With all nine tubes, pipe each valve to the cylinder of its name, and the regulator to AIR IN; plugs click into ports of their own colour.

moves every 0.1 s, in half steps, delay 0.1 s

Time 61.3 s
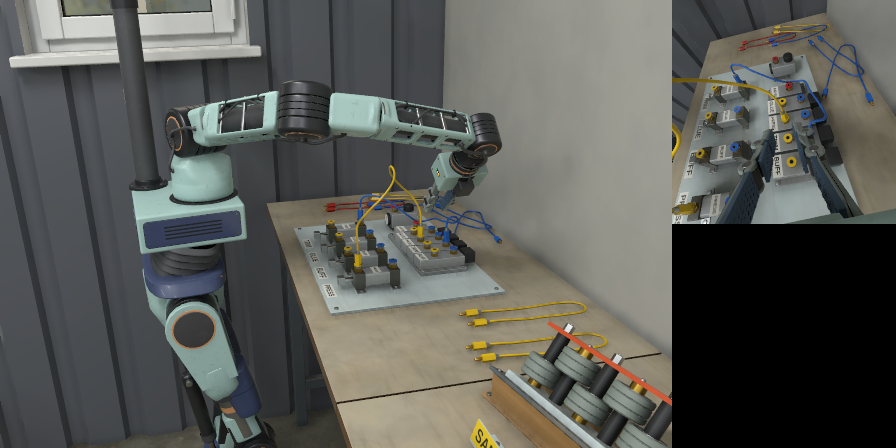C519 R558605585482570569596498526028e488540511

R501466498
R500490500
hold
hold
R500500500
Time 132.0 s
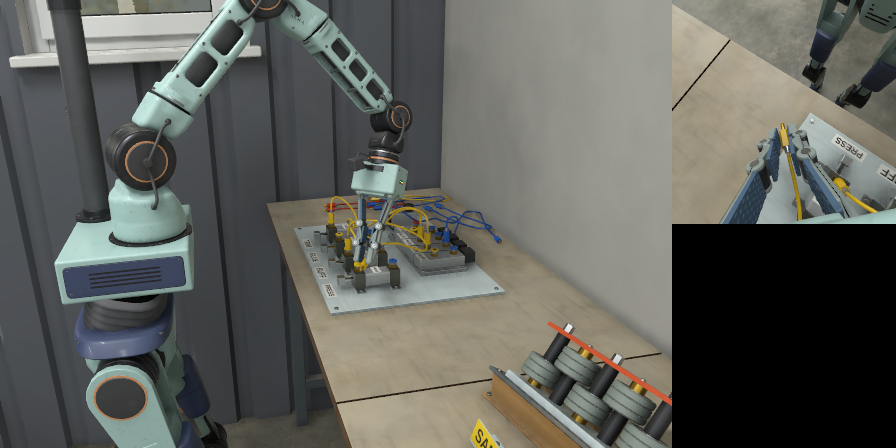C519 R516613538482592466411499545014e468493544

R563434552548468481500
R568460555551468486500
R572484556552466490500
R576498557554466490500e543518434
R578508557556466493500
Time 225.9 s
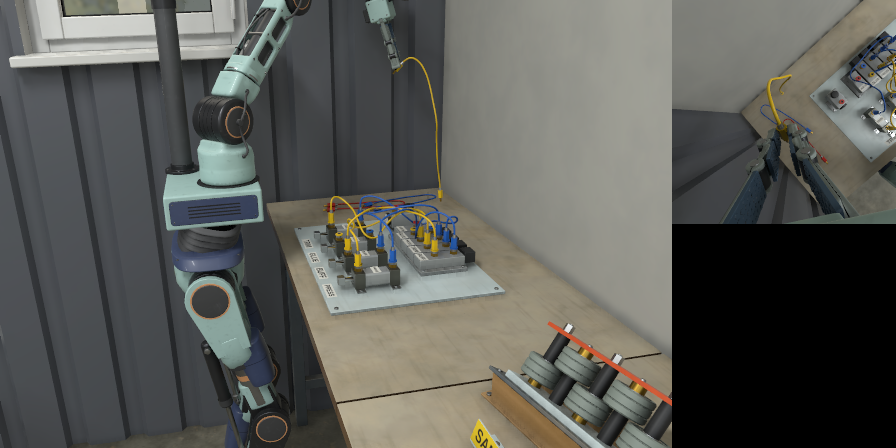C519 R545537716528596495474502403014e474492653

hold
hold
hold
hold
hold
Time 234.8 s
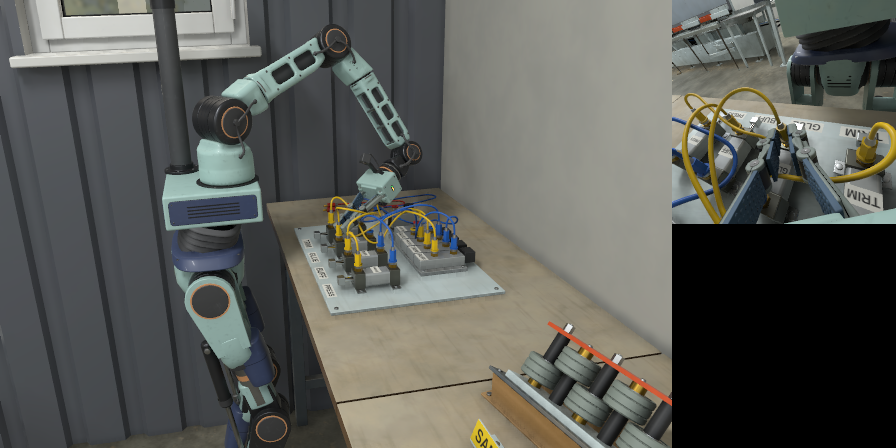C519 R504629615438549438431505572014e498523661

R504498501500500498500
hold
hold
R504500501500500500515
hold
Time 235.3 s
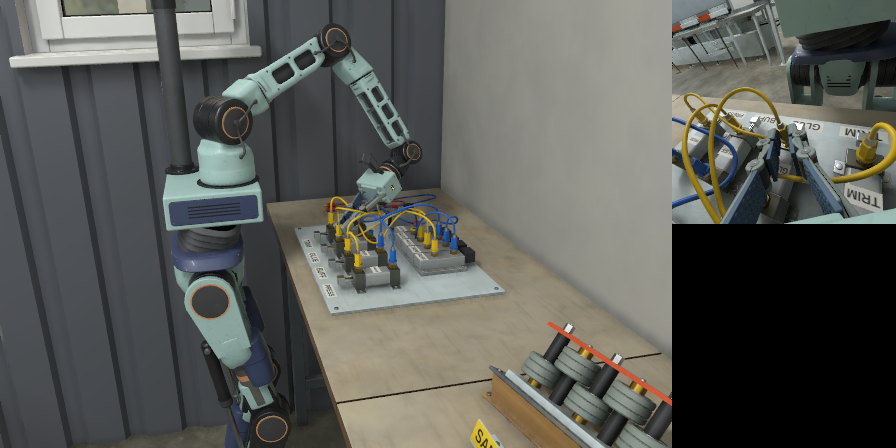C519 R504629615438549439431505573014e498523661

R504502501
R504500503
R514488516
R529474531500498498500e499490496
R546464544
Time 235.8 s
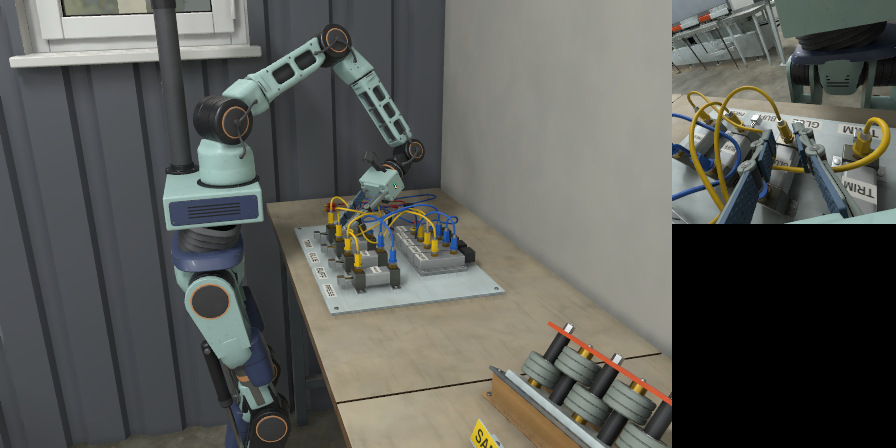C519 R507627617439550439431505572029e498523661

R553456551502498498500
R550448553505498497500
R544438552507496495500
R533418546512492490500
R522402542516488486500
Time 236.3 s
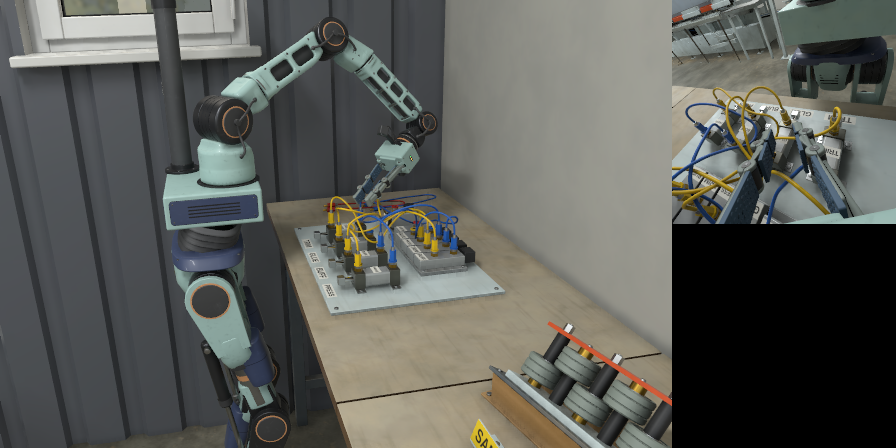C519 R520613631443555439429504570029e496519660

R514406549521486483500
R520424566523484481500
R527452585525482482500
R531478600529482482500
R531512598529482482500
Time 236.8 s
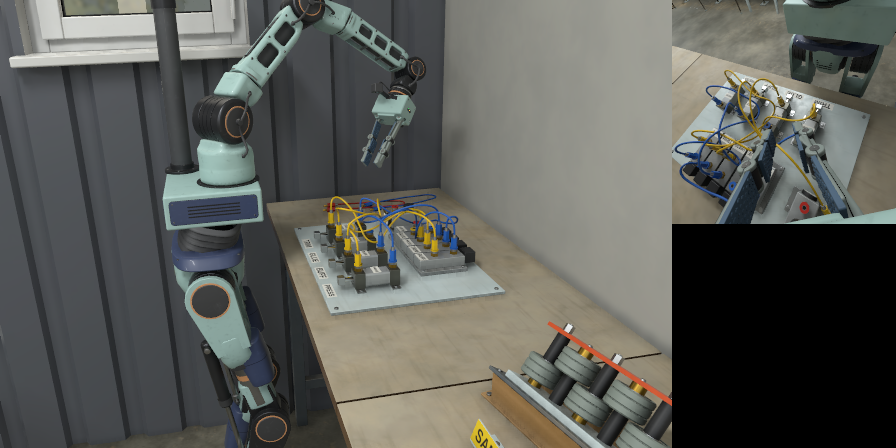C519 R525593649463576446420503560029e482499656

R528540590529482482500
R522570576529484484500
R520588564527486486500
R516584551522488489500
R512568540520492491500
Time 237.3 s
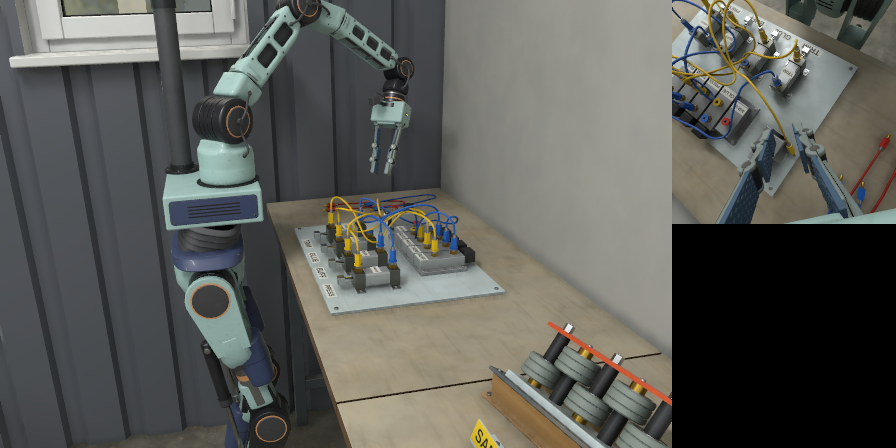C519 R532608671481591463412501547029e479499658

R505538519
R503514505505498497500
hold
hold
R498508500503494494504
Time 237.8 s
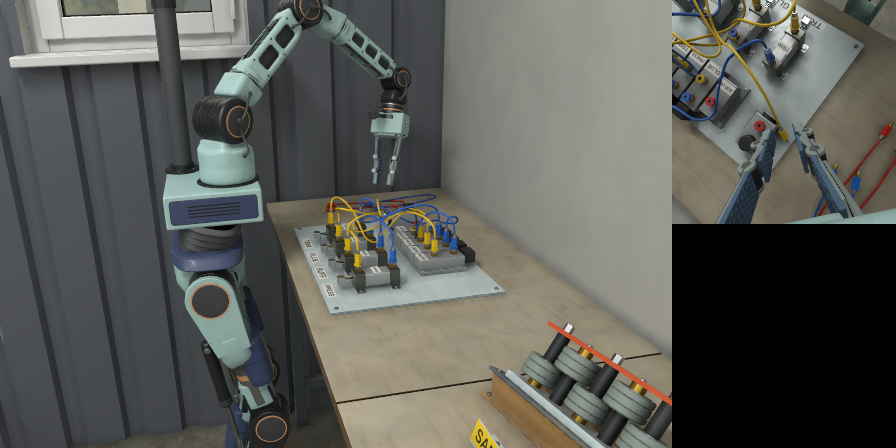C519 R533614675486594469410501545029e480501659

R498518500506486487500
R496526499507480479500
R496530499510478475500e465470490
R496534499512474474500e465472488
R496534497512474474500
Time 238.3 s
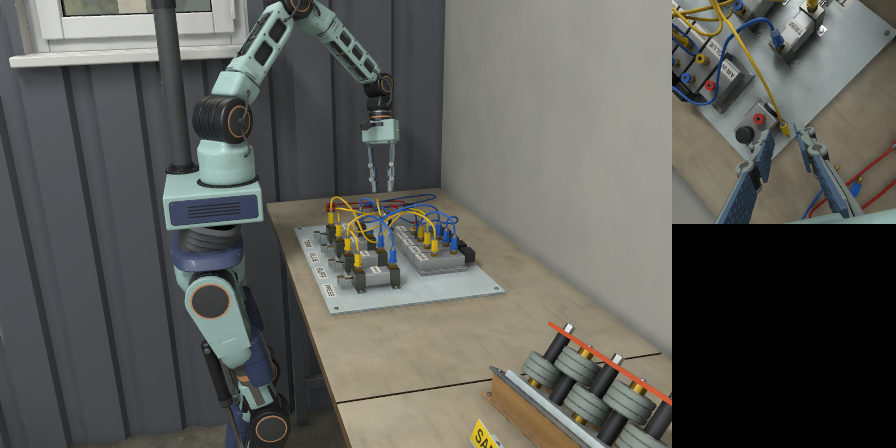C519 R533621675505597475406513531033e474496658

R496532497512474476500
R498532498514472478500
R498534498516472478500
R498532498515474480500
R498528500513476484500
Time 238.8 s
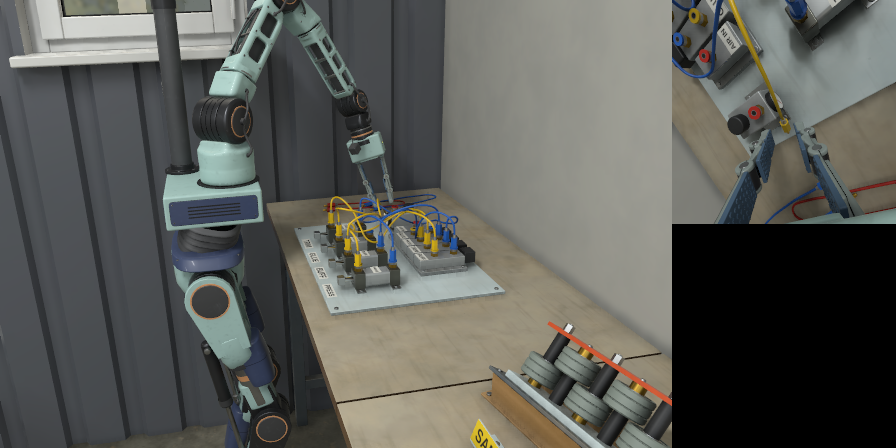C519 R532630674530595492405531510033e466491657

R500520500510482485500
R500512500508490491500
hold
hold
hold
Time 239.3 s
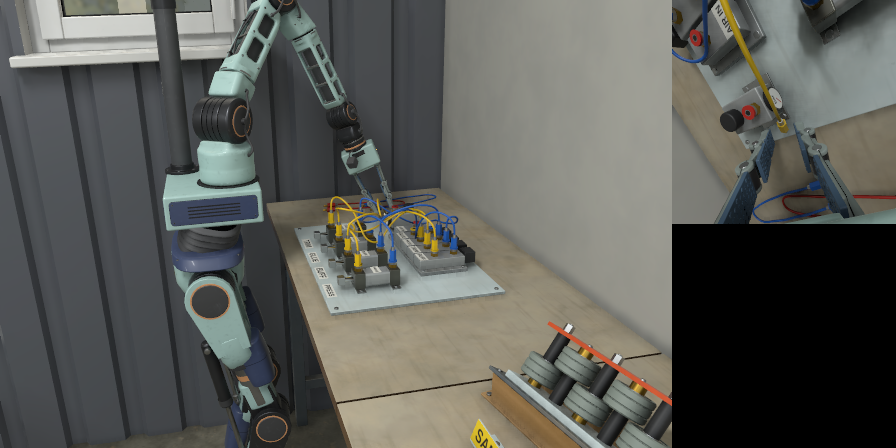C519 R531634674539592502408539501033e464492660

R502508500498500502496
R506518501
R510522504498498502500
R508520503498498500500
R504512501
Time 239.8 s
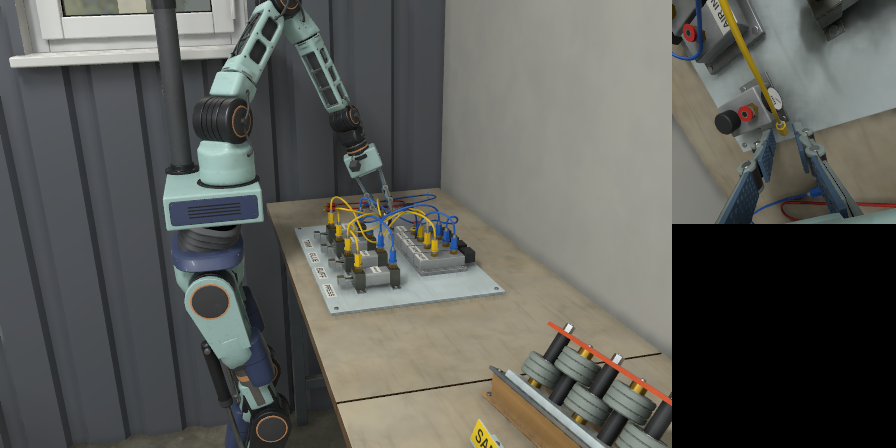C519 R533637674538593501407538500029e466495662

hold
hold
R500500498500500500472
R500500500
hold
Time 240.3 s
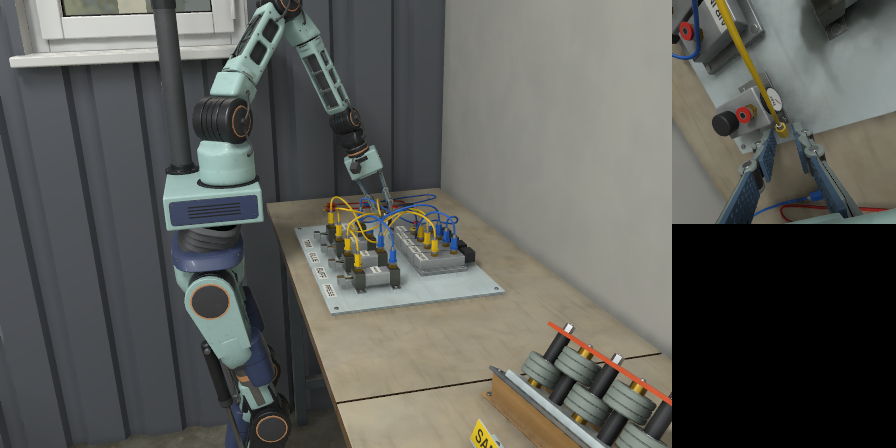C519 R533638674538593501407538500023e467496663

hold
hold
hold
hold
hold
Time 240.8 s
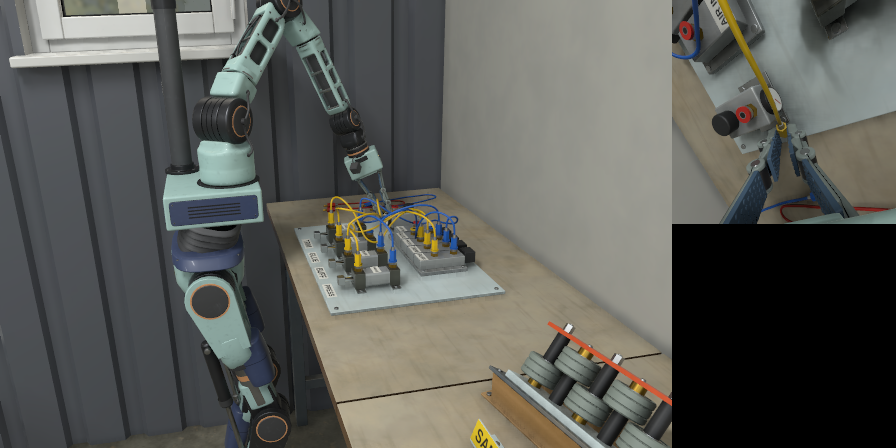C519 R533638674538593501407538500012e467496663

R500500500500500500510
R500500500500500500508
hold
hold
R502502500
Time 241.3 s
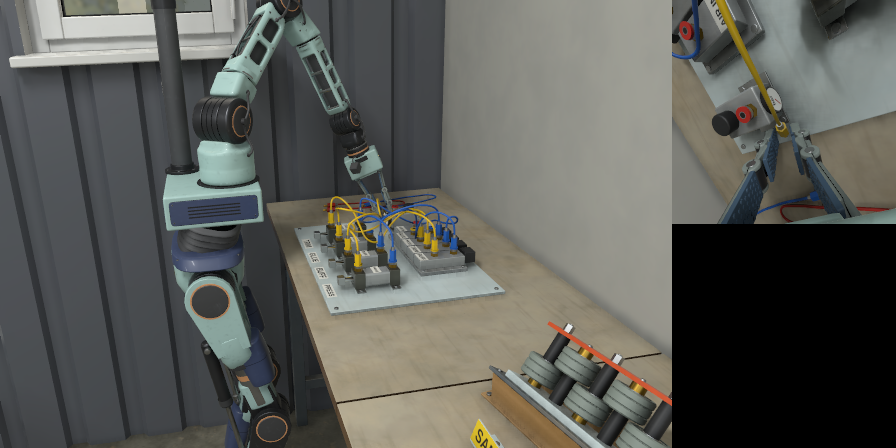C519 R533638674538593501407538500020e467496663

R502504498
R502506498500500500480
hold
hold
hold
